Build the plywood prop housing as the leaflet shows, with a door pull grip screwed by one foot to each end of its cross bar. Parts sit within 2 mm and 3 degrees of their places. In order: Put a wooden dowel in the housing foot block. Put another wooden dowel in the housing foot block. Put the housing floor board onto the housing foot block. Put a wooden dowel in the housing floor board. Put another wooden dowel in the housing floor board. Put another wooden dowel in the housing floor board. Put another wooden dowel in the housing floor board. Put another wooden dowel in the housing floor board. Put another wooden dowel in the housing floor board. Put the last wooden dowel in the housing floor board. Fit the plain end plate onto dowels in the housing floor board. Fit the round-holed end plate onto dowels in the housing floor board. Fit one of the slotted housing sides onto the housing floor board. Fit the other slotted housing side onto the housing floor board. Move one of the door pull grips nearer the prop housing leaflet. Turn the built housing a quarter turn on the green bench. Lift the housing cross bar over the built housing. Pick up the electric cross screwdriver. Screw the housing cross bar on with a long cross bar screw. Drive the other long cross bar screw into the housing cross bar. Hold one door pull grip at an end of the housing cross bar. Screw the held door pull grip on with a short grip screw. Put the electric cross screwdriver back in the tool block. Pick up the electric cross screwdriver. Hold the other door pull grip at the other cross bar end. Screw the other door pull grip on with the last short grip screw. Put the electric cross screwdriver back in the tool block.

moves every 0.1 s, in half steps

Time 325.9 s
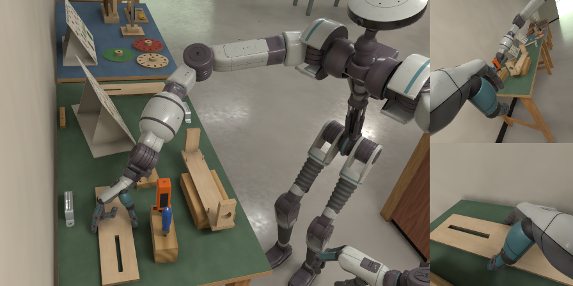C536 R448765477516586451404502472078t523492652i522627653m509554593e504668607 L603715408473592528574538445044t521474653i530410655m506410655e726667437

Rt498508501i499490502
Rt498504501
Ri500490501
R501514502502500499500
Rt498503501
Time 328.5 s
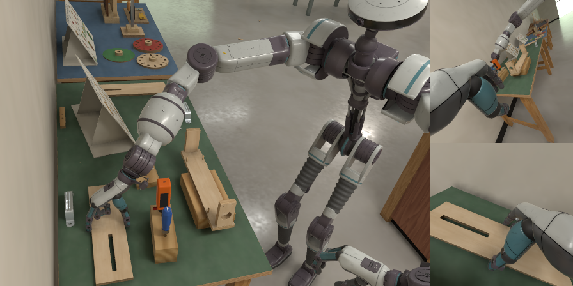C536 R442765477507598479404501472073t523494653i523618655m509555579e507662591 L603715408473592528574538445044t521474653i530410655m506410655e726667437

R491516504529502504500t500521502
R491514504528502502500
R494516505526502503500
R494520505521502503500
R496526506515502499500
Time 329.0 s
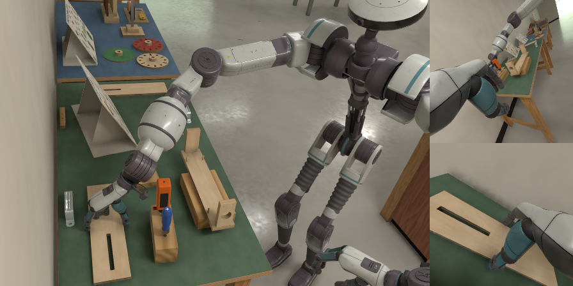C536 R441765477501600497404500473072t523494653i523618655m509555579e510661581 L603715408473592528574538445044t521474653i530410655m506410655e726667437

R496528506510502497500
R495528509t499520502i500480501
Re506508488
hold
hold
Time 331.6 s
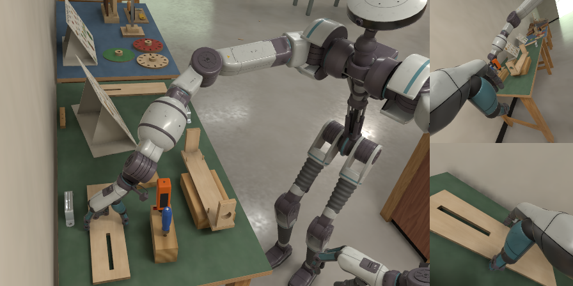C536 R441765477501600498404500473073t522494653i522619654m509555579e511659580 L603715408473592528574538445044t521474653i530410655m506410655e726667437

Rt500499500i500501500
R500498500
Rt500499500
Ri500501500
Rt500498500i500503500
Rt500494499i500506500m500499504
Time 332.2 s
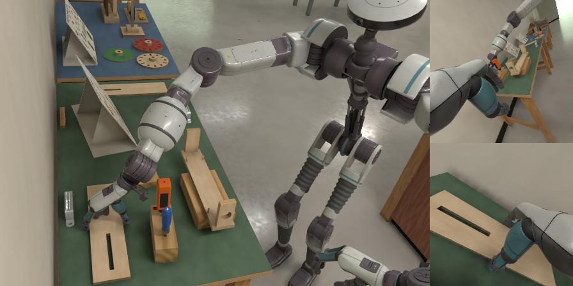C536 R441764477501600498404500473078t522490653i522622654m509555579e511659580 L603715408473592528574538445044t521474653i530410655m506410655e726667437

Ri500509499m500499508
Rm500498509
Rm500500508
Rt500501500m500500506
R500498500m500501504
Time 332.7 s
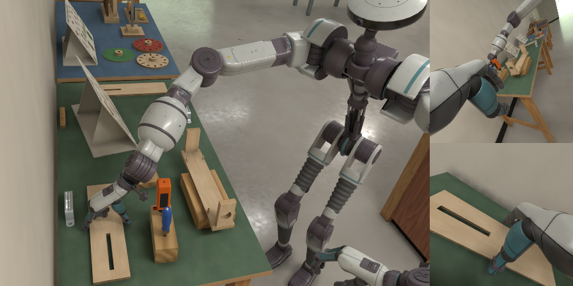C536 R441764477501600498404500473084t522486652i522628653m509554591e511659580 L603715408473592528574538445044t521474653i530410655m506410655e726667437

R500482500
R500464500i500501500m500500501
R500458500
R501466502m500500501
R500480500
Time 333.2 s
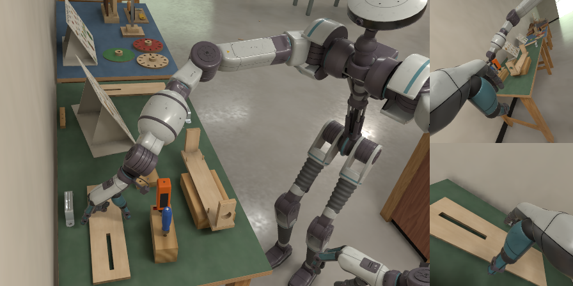C536 R441756477500600498404500473085t522487652i522629653m509554593e509655583 L603715408473592528574538445044t521474653i530410655m506410655e726667437

hold
hold
hold
R500498500
hold
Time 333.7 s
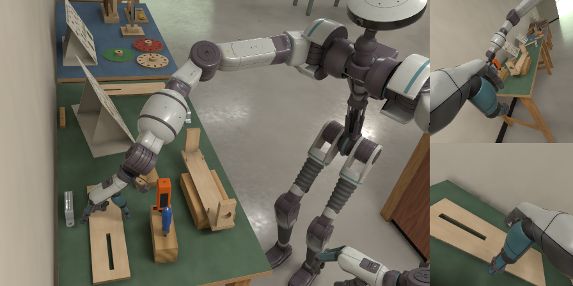C536 R441756477501600498404500473085t522487652i522629653m509554593e509655583 L603715408473592528574538445044t521474653i530410655m506410655e726667437

hold
hold
Ri502500500m499501511
Ri505501500m498515538
Ri507501500m497540555
Ri506501501m498565548
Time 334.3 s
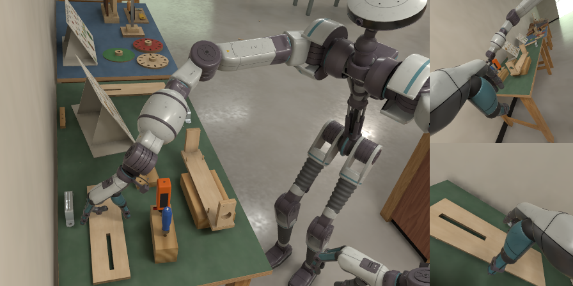C536 R441756477501600498404500473087t522487652i525629653m507559618e509655583 L603715408473592528574538445044t521474653i530410655m506410655e726667437

Rm499557525
Rm500539506
Rm500518500
hold
hold
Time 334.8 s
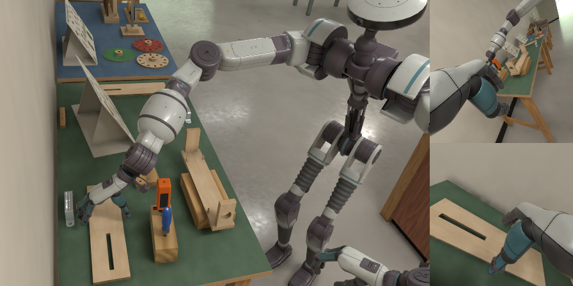C536 R441756477501600498404500473119t521486652i530628654m506629655e509655583 L603715408473592528574538445044t521474653i530410655m506410655e726667437

hold
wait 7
R500520500e504506489
R498538501503500501500
R498550501
R496544502
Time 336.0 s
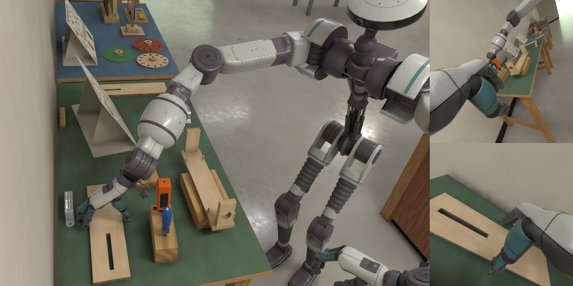C536 R441762477500600500404500473119t521486652i530628654m506630655e510658580 L603715408473592528574538445044t521474653i530410655m506410655e726667437

R498532501
R500520500500498500500
R501520502
R500520500t500508502i500498501m500497501
R500520500502500495500t500511502i500495501m500494501
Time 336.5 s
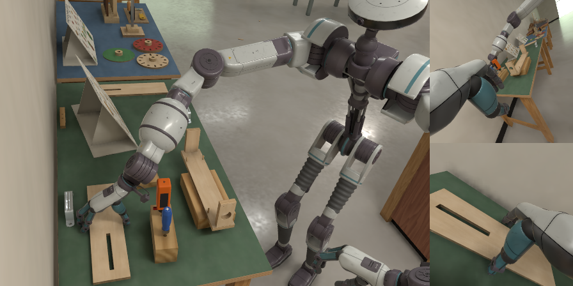C536 R440765477498600499404498472119t521487652i530628654m505630654e511661579 L603715408473592528574538445044t521474653i530410655m506410655e726667437

Rm501493501
Ri500496500
Rt500503501i500496500m501493501
Rt500503501
Ri500496500m501492501
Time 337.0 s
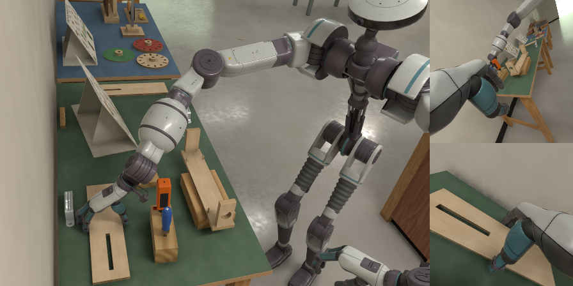C536 R440765477499600499404499473114t521490652i529621655m505629653e511661579 L603715408473592528574538445044t521474653i530410655m506410655e726667437

Ri500497500
Ri500496500
Ri500496500m500492501
Ri500495500
Ri500495500
Ri500494500m500492501
Ri500493500
Ri500498500
Rm501492502
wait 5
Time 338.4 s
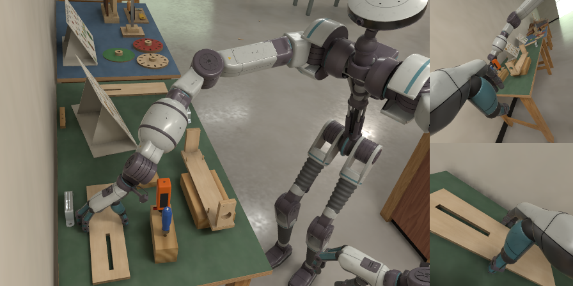C536 R440765477499600499404498473112t521489652i529617654m505627653e511661579 L603715408473592528574538445044t521474653i530410655m506410655e726667437

Rt500505501i500496501m500497501
Rt500513502i500491501m500494501
Rt500521504i500486502m500491502
Rt501527504i500482501m501489502
Rm501488502
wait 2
R503516501
R503512501
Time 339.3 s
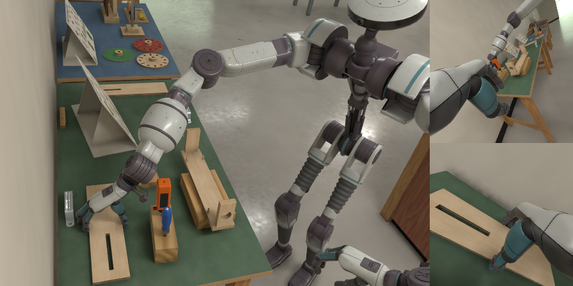C536 R440765477499600500404499473108t521492653i530617654m506625654e511661579 L603715408473592528574538445044t521474653i530410655m506410655e726667437

R503506501
R505502502
Ri499480501m500493501
hold
hold
hold
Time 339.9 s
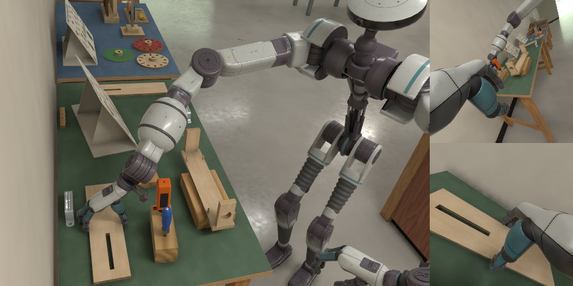C536 R440765477499600500404499472105t521494653i530618654m506621655e511660580 L603715408473592528574538445044t521474653i530410655m506410655e726667437

R502500499
R502498499
R502496499
hold
R500496500t503523503i499479501m500498500
R500494500
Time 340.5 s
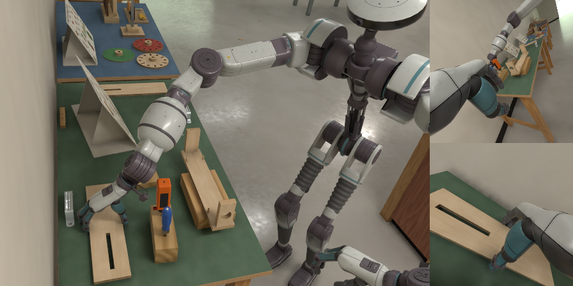C536 R440764477500600500404500472105t521493653i530618654m506620655e511660580 L603715408473592528574538445044t521474653i530410655m506410655e726667437

R501486502e498486501
R501480502e496480502
R500478500
R503484501
R500486500
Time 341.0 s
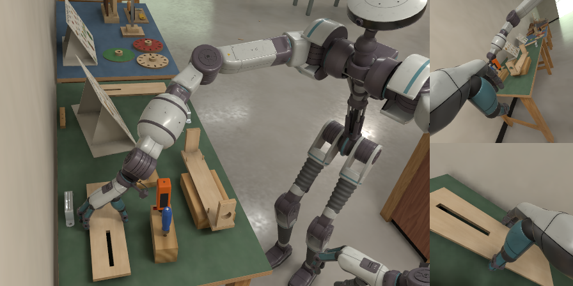C536 R440761477501600500404501472105t522493654i530618654m506620655e510657580 L603715408473592528574538445044t521474653i530410655m506410655e726667437

hold
R501498502
hold
hold
hold
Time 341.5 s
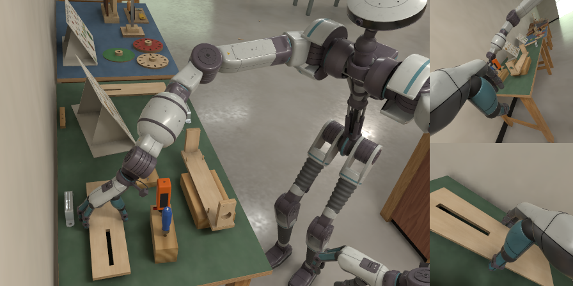C536 R440759477501600500404501472105t522493654i530618654m506620655e510656581 L603715408473592528574538445044t521474653i530410655m506410655e726667437

R500488500 Lt500498500i500502500m500502500
R500476500 Li500501500m500501500
R500466500 Lt500491499i500505499m500503499
R503466501498500501500 Lt500498500i500502500m500502500
R507458501496500506500 Lt500495499i500504499m500503499
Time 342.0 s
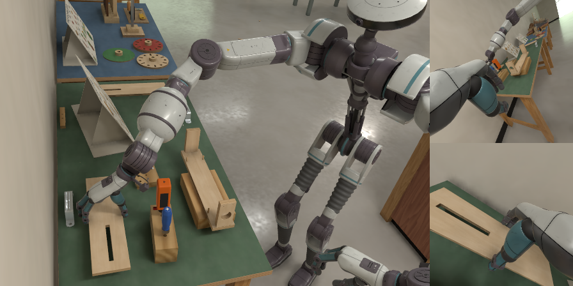C536 R440753477500600499404499472105t522493654i530618654m506620655e509653583 L603715408473592528574538445035t522469653i530413654m506412654e726667437

R509448500494500512500e490458525 Lt500503501i500499501m499500501
R510442502494500514500e490452525 Lm499500500
R511440504494502514500e491456527
R513440505494500514500e490462529 Lt500501500
R513438505493500512500e491460533
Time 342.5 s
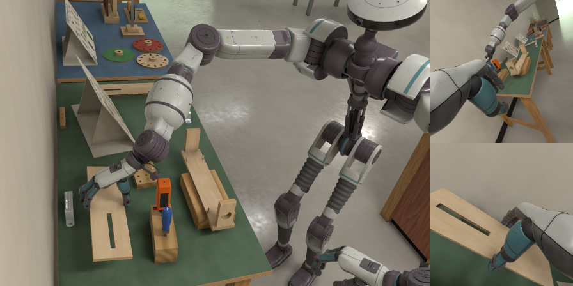C536 R442738478486599493405485473105t522493654i530618654m506620655e506642590 L603715408473592528574538445038t521471653i530412655m505413654e726667437

R514434506493500512500e492458530
R516434506495500513500e495460527
R517432507495500513500e496462529
R519430507494498514500e495466531
R519430511494498514500e496464533
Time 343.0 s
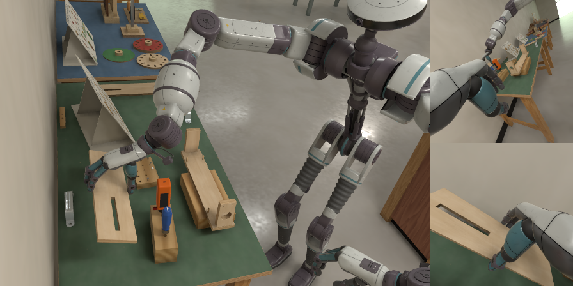C536 R446721479474596487408471474105t522493654i530618654m506620655e505632598 L603715408473592528574539445038t521471653i530412655m505413654e726667437

R522432514494498516500t500523502i500478501e497466535
R524430517494498516500e495476540
R527430518493498519500e492494548 L499498503
R530430521493498519500 L487484511503494496500
R535430521493498521500 L473464522505488493500
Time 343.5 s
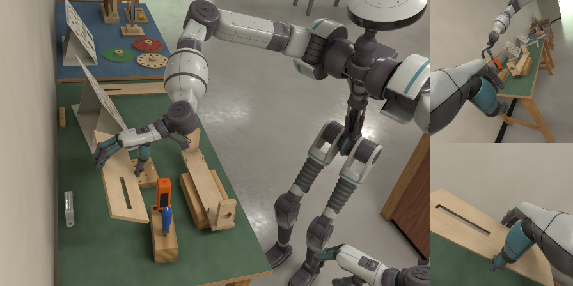C536 R452703483459589481414455475105t521493653i531617654m506620655e503627609 L601713409473592528576538448038t521471653i530412655m505413654e726666437

R540434523492496524500 L458444538510480489500
R545442525492496524500t503524503e499482536 L447436547514476487500
R551448527491496527500e500482533 L439430554514474487500
R556456524491494528500 L436430557514474487500
R562468523491492528500 L434434561513474485500e483466493
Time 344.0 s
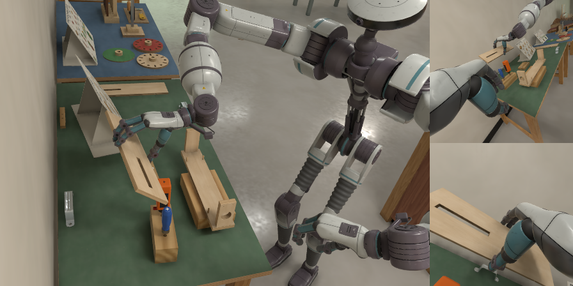C536 R464688489440575471429434476105t522493653i531617654m506619655e503624619 L587696422479592534590532470038t521471653i530412655m505413654e724660435

R568478521491492528500 L432438562514474487500e475464490
R572486521491492528500e494532514 L430442562514474487500e469468491
R578496518491492528500e492546511 L429448565514474487500e464468490
R580502519491490528500e494538501 L426450567512476488500e455466490
R583510520491488531500e495544498 L424456568512476488500e451462490
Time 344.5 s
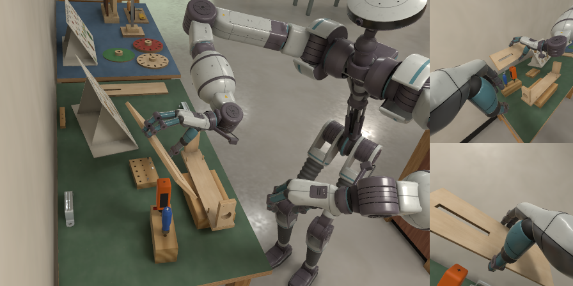C536 R481685494427557461448418477105t522492653i531617654m506619655e502630622 L570683437482590539597523492038t521471653i530412655m505413654e715651433

R586518523491486531500e494568505 L424460568512476488500e443462492
R584526526491486528500e494588516 L425462569512476488500e441460493
R578530533491486527500e497594526 L421464571512476488500e437458497
R572534539492486526500e501592535 L421470571512476488500e430456498
R558530539493486521500e504578540 L419472572512474488500e424452503
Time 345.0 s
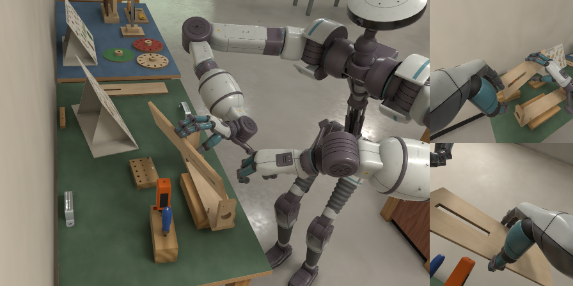C536 R502689501421534448472406480105t522492653i531617654m506619655e501650628 L550674455484587546598510514038t521471653i530412655m505413654e698641431

R545528534494488516500e506564539 L422480573512474488500e422452504
R528520522496492511500e506546531 L420484574513472485500e418452509
R518514514499496507500e506532522 L419490572513472485500e412452511
R508508507500498504500 L419498572515472484500e407456518
R504506505 L422508569515470484500e410462521
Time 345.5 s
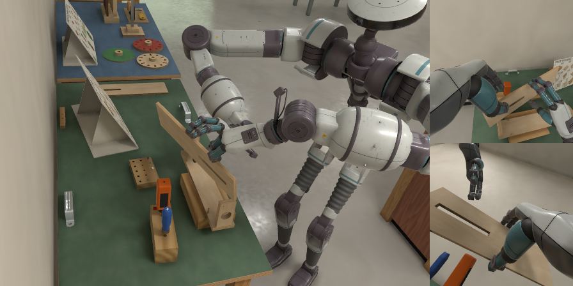C536 R509693507422525443482403481105t522492653i531616654m506619655e502661635 L527671476484583554591491540038t521471653i530412655m505413654e676629434

R503502501500498500500t503524503i498480501 L427516566515468484500e412464525
L434520561515470484500e417470526
L448520549511474486500e430478525
L460518537508480489500e450484520
L475514523505486493500
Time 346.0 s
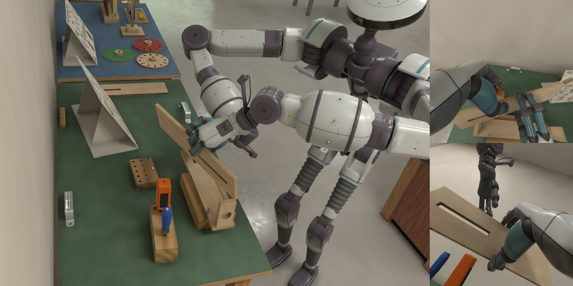C536 R509693507422525442482403481105t523492653i529616654m506619655e502661635 L514675488482579558579476557038t521471653i530412655m505413654e657622440

Rt500525503 L486508513505492496500
L494502505
L497502504500498500500
hold
hold
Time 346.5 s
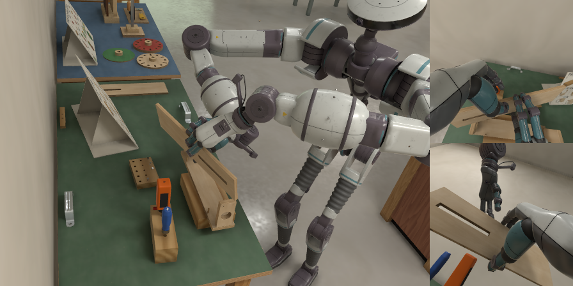C536 R509694507422526442482403481105t522492653i529616654m506619655e502661635 L511676491481579559576473559038t521471653i530412655m505413654e653622441

L500498500
hold
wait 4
L500496500
hold
hold
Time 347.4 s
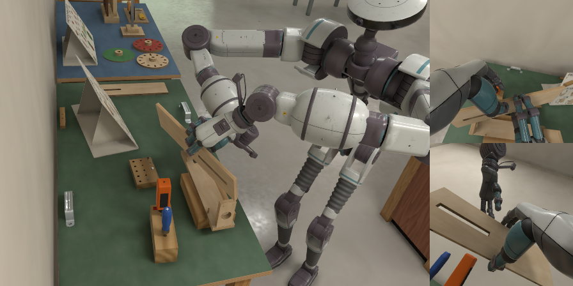C536 R509694507422526442482403481105t522492653i529616654m506619655e502661635 L511675490481579559576474559038t521471653i530412655m505413654e653621441

hold
L495510513
L490520525501500497500
Rt500525503 L486530536500502496500
R499500503498500501500 L485530534
L491532531e479504508
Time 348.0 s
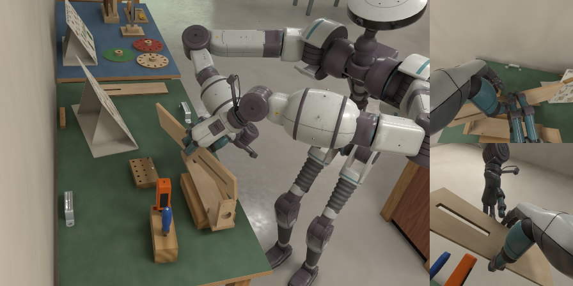C536 R509694507422525442482403481105t522492653i529616654m506619655e502661635 L509681497483579559576472559038t521471653i530412655m505413654e648623443

R500498500 L493530523e483506506
L496522520e487506504
L497514512e493502503
L499508507
R502496499i501481501m500500499 L498504505
